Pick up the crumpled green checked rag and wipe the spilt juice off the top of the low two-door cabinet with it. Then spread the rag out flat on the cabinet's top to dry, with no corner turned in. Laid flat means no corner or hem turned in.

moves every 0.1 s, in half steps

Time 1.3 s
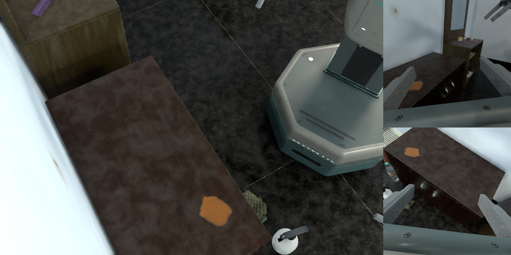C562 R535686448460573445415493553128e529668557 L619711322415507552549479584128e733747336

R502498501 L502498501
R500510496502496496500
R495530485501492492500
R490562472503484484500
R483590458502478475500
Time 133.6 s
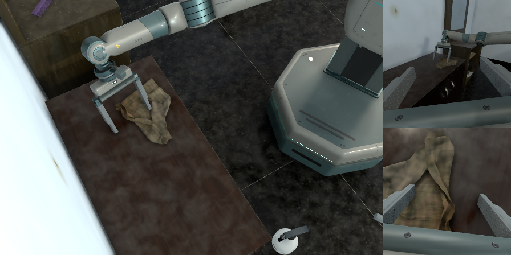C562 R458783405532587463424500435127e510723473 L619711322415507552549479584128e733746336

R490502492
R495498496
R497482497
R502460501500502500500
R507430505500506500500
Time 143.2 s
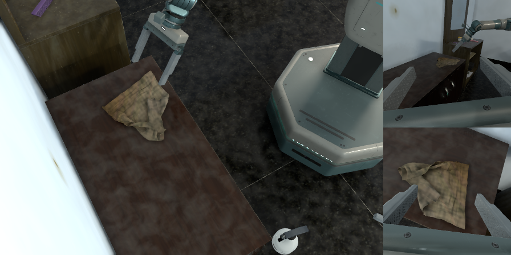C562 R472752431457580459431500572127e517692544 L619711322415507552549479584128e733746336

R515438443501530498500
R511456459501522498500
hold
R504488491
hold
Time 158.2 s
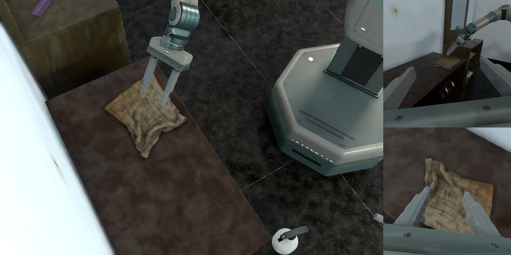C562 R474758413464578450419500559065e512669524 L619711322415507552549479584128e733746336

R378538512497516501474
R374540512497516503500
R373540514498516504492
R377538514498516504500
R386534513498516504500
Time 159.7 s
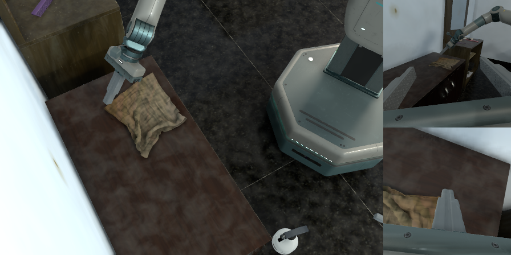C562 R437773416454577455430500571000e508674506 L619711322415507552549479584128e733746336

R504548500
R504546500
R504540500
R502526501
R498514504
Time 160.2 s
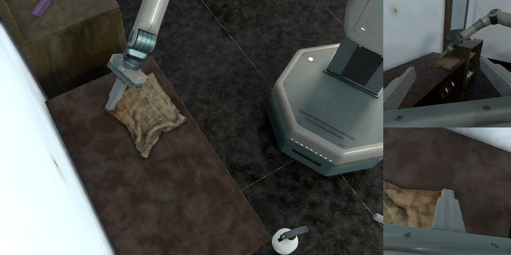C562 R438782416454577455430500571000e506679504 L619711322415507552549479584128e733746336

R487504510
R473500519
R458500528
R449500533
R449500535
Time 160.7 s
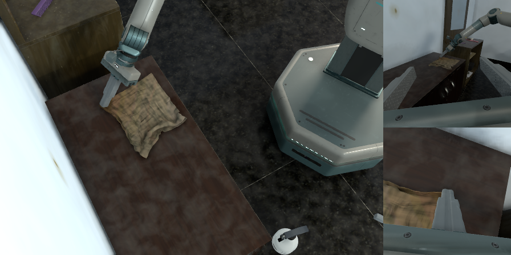C562 R431782420455577454430500571000e506678502 L619711322415507552549479584128e733746336

R453496530
R468480524
R486460514500500500512
R514432502
R542416498500502500522
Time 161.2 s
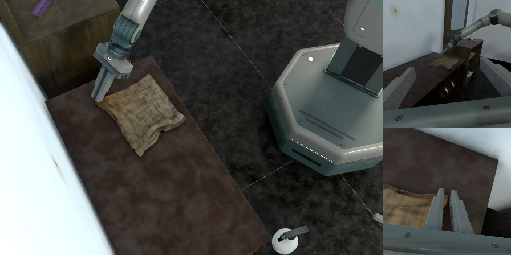C562 R427776423455577455430500571026e507679506 L619711322415507552549479584128e733746336

R571414495
R596422495503504499522
R613432495
R620438494503504499522
R622440495
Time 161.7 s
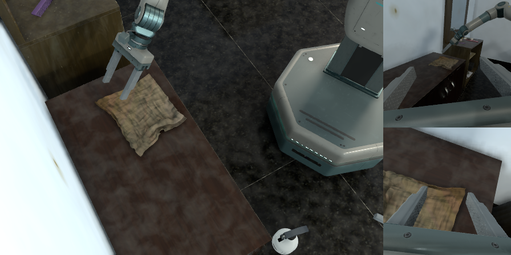C562 R447762422454577456431500573078e511665514 L619711322415507552549479584128e733746336

R620440492501504498522
R620438492
R620438492502502496519
R618442493502502496500e517466516
R609446494503502497509e517462507
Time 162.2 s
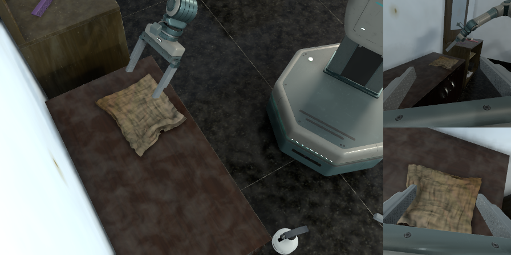C562 R470750420454578458433500574128e515661524 L619711322415507552549479584128e733746336

R591456495e513466499
R569466496e509476499
R542478498e504484495
hold
hold
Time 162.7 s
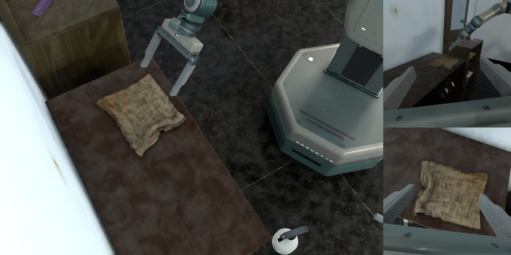C562 R481744420454579459433500574128e517657525 L619711322415507552549479584128e733746336

hold
hold
R512512492500502500471
R524530480500502500460
R539554464500500500460
R549572451500500500460
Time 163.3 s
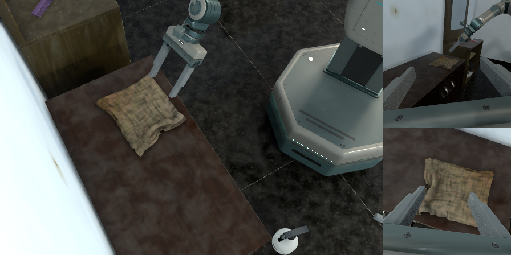C562 R484750416454579460434500575072e515657520 L619711322415507552549479584128e733746336

R559586442498500499460
R565592438498500499460
R568594437498500499460
R563594442498498499482
R549588456e485546402
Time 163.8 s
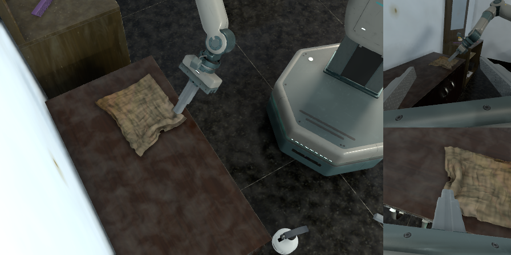C562 R496769404454579460434500575000e510664499 L619711322415507552549479584128e733746336

R531580472
R516564487
R506550496
R494532508
R487518516
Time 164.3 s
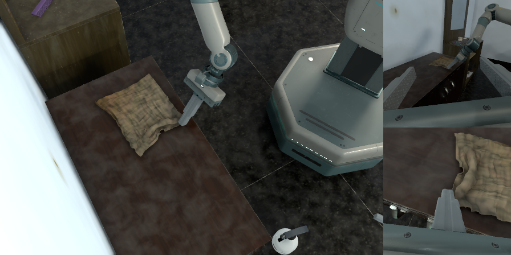C562 R499781402454579459433500575000e508672490 L619711322415507552549479584128e733746336

R487512516
R491510511
R496508505
R500504500
R508502490
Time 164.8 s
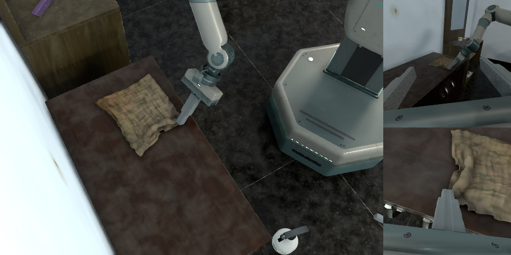C562 R497782403454579459433500575000e507673492 L619711322415507552549479584128e733746336

R515502480
R524502469
R528502464
R530502460
R528502460
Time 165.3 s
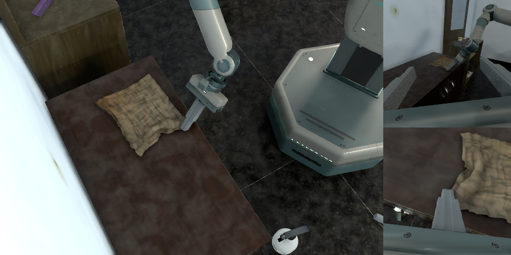C562 R501782397454579459434500575000e508673485 L619711322415507552549479584128e733747336

R526502463e510496441
R525498467
R517482479
R508460490500500500516
R495428507500502500500
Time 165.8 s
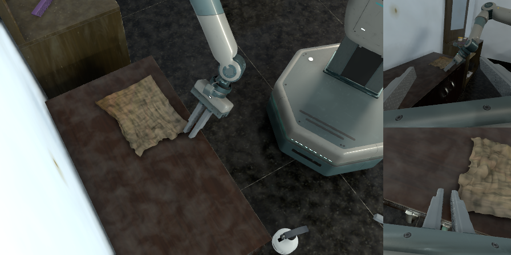C562 R505779392454579459433500575016e509671478 L619711322415507552549479584128e733747336

R483404521500504500536
R465394537500508500500
R452394553500510500539e514438586
R443398563500510500500e516442596
R439400568500512500534e519450599
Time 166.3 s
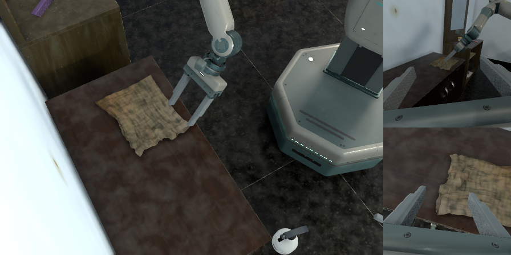C562 R498761399452579461437500578085e511659493 L619711322415507552549479584128e733746336

R440402566500512500500
R444408561500512500514
R455424551
R467442538502506501500
R480466522502504501500
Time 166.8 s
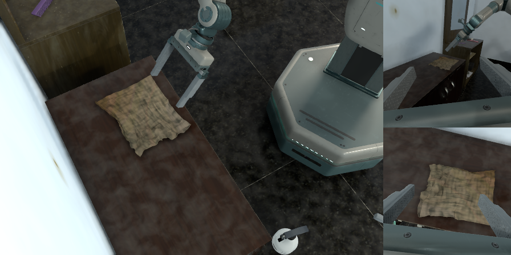C562 R487743411450579464442501582128e515653511 L619711322415507552549479584128e733747336

hold
R496494505
hold
hold
hold
R501498513500494500483
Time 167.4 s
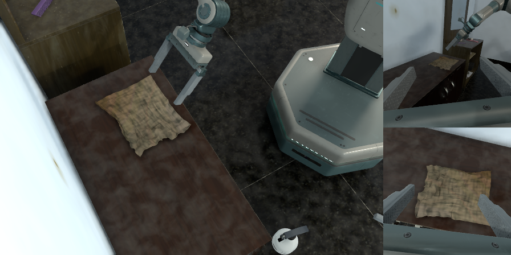C562 R486742412450579465443500582127e516652512 L619711322415507552549479584128e733747336

R499500528500484500460
R498502547500472500463
R496506561500464500460
R494508565500460500468
R494508565500460500482
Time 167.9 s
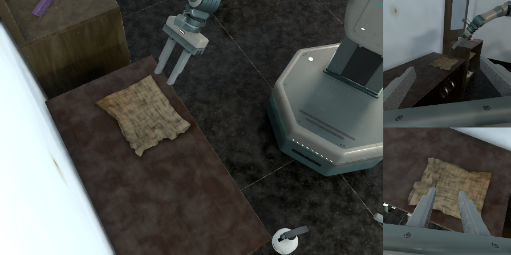C562 R485743422458579455427500569031e517662530 L619711322415507552549479584128e733747336

R498508556500464500500
R501506544500470500500
R503504529500478500500
hold
hold
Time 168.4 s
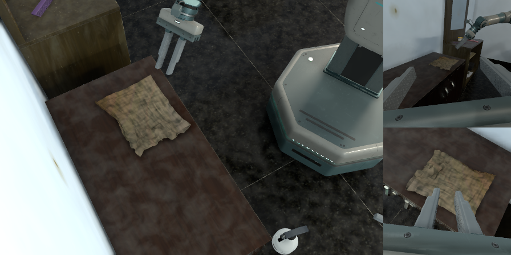C562 R485745429466579448416500555030e520676546 L619711322415507552549479584128e733747336

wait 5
R503498503
hold
hold
R501496503
hold
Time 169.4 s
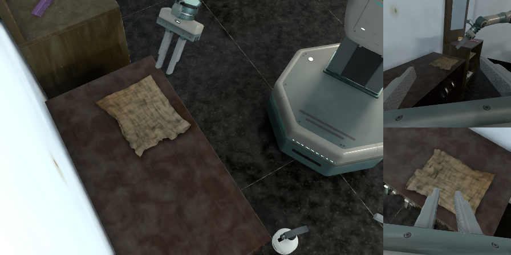C562 R485745429466579449416500555030e520676546 L619711322415507552549479584128e733747336

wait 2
R501498503
R498498504499502502500
R491500507499504502500e497522503
R483502510499508502500e495536502
R472506514498512499500e494550504
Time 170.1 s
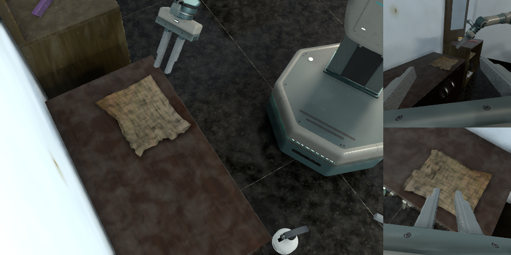C562 R484745430465579449417500556030e520677547 L619711322415507552549479584128e733746336

R465510516498516499500e493560506
R460512518498518499500e493572506
R459516515498520499500e490586498
R456520512498522499500
R456524506498524499500e486608481
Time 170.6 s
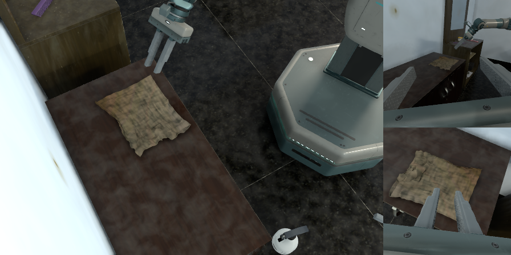C562 R475748432459578453426502567030e519690548 L619711322415507552549479584128e733746336

R460526498499526497500e483612467
R462526488499526497500e482616451
R469526476500524496500e480612435
R474522463502522496500e479608422
R483518452502522496500e479598411
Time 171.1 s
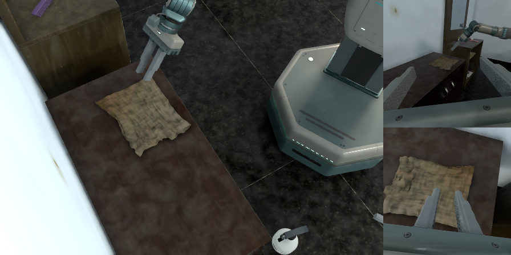C562 R467754429455580460438504579030e516711539 L619711322415507552549479584128e733746336

R489510443503520499500e479588400
R495502435503518499500e480574392
R502494429503516499500e483562386
R507486427503516499500e484548383
R511480427502514501500
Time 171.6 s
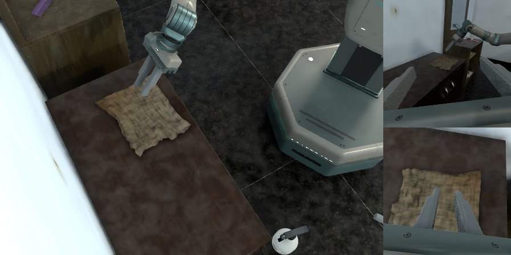C562 R467754415451581468448503586030e512726519 L619711322415507552549479584128e733746336

R514474430504512502500
R516470435503510503500
R516468442503508503500
R516470452503506503500
R514474462501504503500
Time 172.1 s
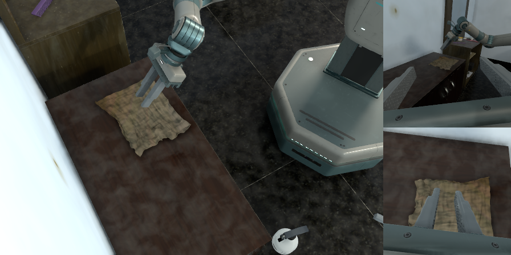C562 R469750404448581472454501589030e510730500 L619711322415507552549479584128e733746336

R511480474502504501500
hold
R502492494500502500500
R501496498
hold
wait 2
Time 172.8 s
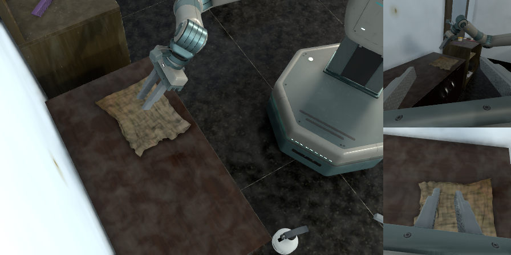C562 R470747400448581474455500589030e510730494 L619711322415507552549479584128e733746336

hold
hold
R500498500
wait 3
R498512488500504500493
R493528475501510498480
R484554454502520494500e507510438
R478572439504526491491e508506419
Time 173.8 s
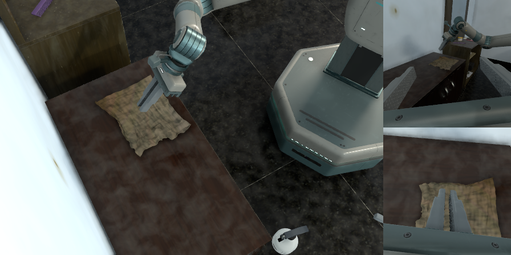C562 R469750398447581475458500591009e510731490 L619711322415507552549479584128e733746336

R474586428502532490500e513508401
R473592424502534490500e515502396
R476592429501532492500e521506398
R478590439503528493500
R485582459502518496500
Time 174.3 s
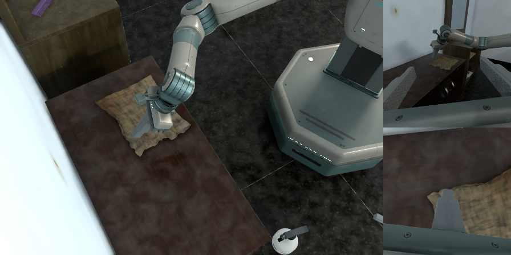C562 R464769383450586490480500598000e513732471 L619711322415507552549479584128e733746336

R491574475501510498500
R498560490
R499548497
R500532500
hold
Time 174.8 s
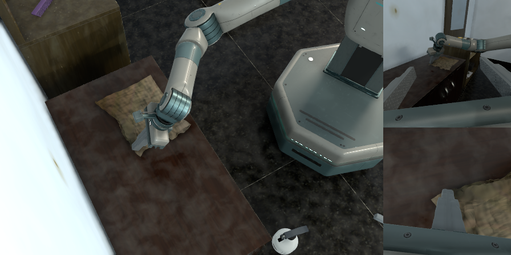C562 R462782379450587492485500599000e516736466 L619711322415507552549479584128e733746336

R495504485
R491500470
R486500455
R484500450
R483500452
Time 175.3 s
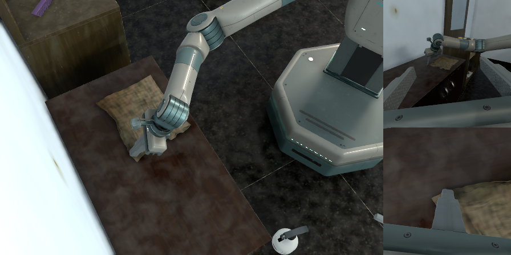C562 R460782374450587493485500599000e518735460 L619711322415507552549479584128e733746336

R484498454
R490482468
R495460485500500500511
R502430510497496501500
R508408532497490501522
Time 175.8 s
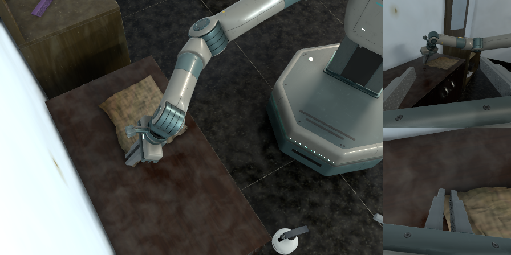C562 R458780367451587493484499599011e519731453 L619711322415507552549479584128e733746336

R515404558497480503500
R520408576498472506522
R525414591498466506500
R527416596498464506522
R528416599498464506500
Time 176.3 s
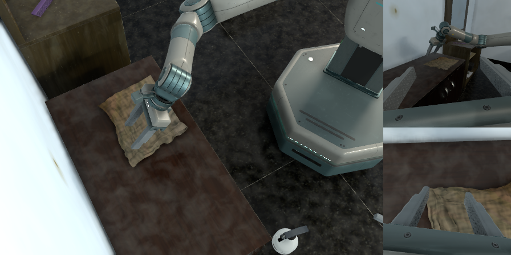C562 R462760382450584481467501594078e511727475 L619711322415507552549479584128e733746336

R529418597498464504522
R529416597498464504500
R529416597498464504519
R530418595498464506500
R528424588498466506508
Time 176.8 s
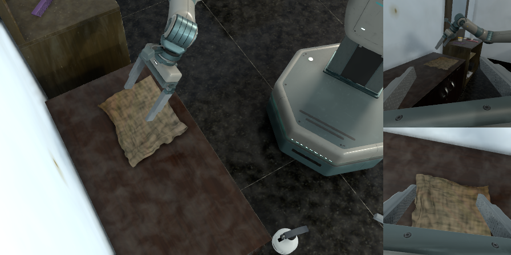C562 R468744401453582468444501583120e507720501 L619711322415507552549479584128e733746336

R524438573498472504500
R519452553499480502500
R512470533
R506484516500494500500
hold
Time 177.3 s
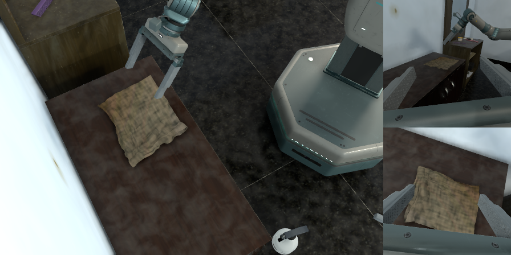C562 R471735411456581461434500575128e508713515 L619711322415507552549479584128e733746336

hold
hold
R512512496500502500495
R524530490500502500485
R542554483499502502500
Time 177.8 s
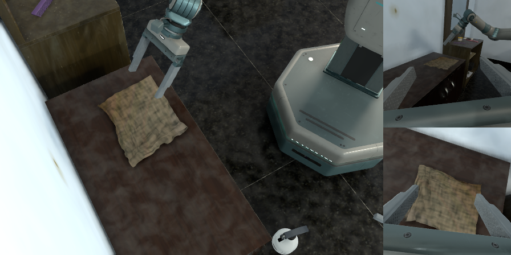C562 R473738410456581461434500575113e508714516 L619711322415507552549479584128e733746336

R555572478499502502488
R567586474498504504500
R573594470497504501489
R576598469497504501500
R575596471497504501490
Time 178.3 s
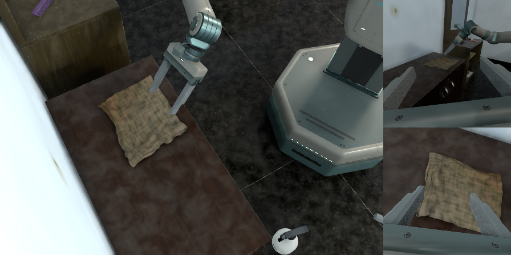C562 R486755405454580461436500577080e509722513 L619711322415507552549479584128e733746336

R575594471
R568586472499504502495
R557572478
R544554484499502502500
R525530491
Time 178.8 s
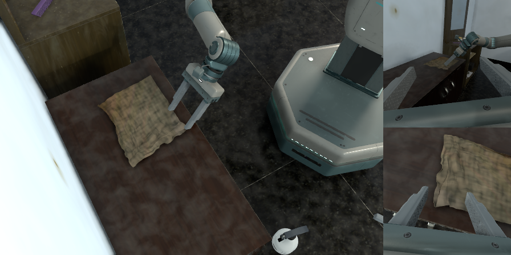C562 R497770400452579462437500578075e512733508 L619711322415507552549479584128e733746336

hold
R504502500
hold
hold
R494508504498500499460
R488518508498500499460
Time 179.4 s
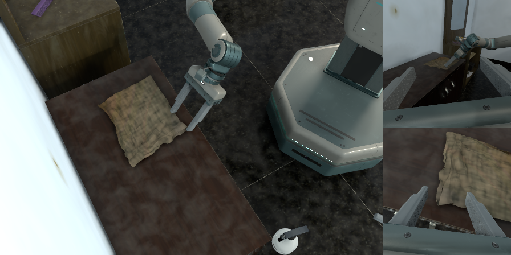C562 R499772399452579462437500578070e512735507 L619711322415507552549479584128e733746336

R484528513498500499460
R480530516498500499468
R480532516
R480532516498500499500
R481530514
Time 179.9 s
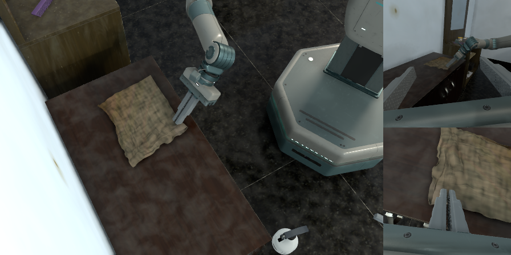C562 R495779402452579461437501578004e513735512 L619711322415507552549479584128e733746336

R483526515498500499500
R489518511
R496508505498500499511
R503502499500500500500
R508502492502500501510
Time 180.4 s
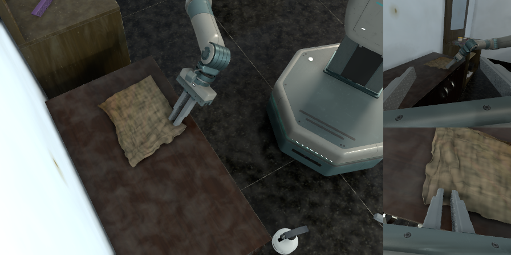C562 R492782404453578460438502578015e514735515 L619711322415507552549479584128e733746336

R509502489
R512502488502500501511
R512502486502500501500
R514502486502500501510
R514502486
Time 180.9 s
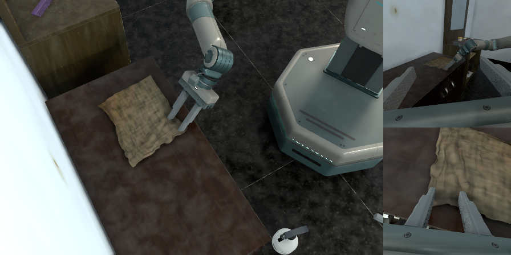C562 R494782401452578461438500578047e514737511 L619711322415507552549479584128e733746336

R514502486501500498511
R514502486
R512502486500500500511
R512502488502500501500
R512504488
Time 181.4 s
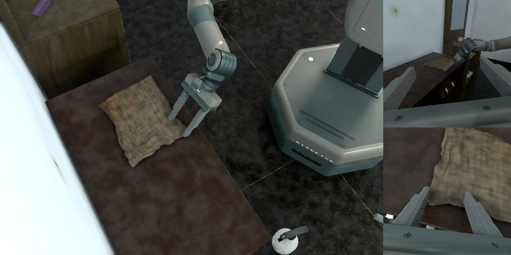C562 R496782399451578461438500578068e514739508 L619711322415507552549479584128e733746336

hold
R509500495
R504482500
R502460501500498500512e490478494
R487428510500494500500
